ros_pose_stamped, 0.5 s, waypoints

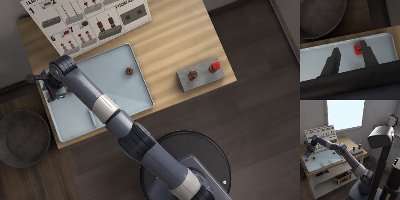R 738 180 901, 15 59 -79, 97 -25 0, 42. Base. Camera 360 -41 1869, 10 -7 -99, -66 -75 -1
pose: {position: {x: 0.7380, y: 0.1800, z: 0.9013}, orientation: {x: -0.749, y: -0.579, z: -0.254, w: 0.197}}
gripper: {position: 0.0420}
base: {forward: 0.0000, left: 0.0000, turn_left: 0.000}

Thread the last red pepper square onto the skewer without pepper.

pose: {position: {x: 0.7579, y: 0.1831, z: 0.8932}, orientation: {x: -0.748, y: -0.579, z: -0.257, w: 0.197}}
base: {forward: 0.0000, left: 0.0001, turn_left: 0.000}
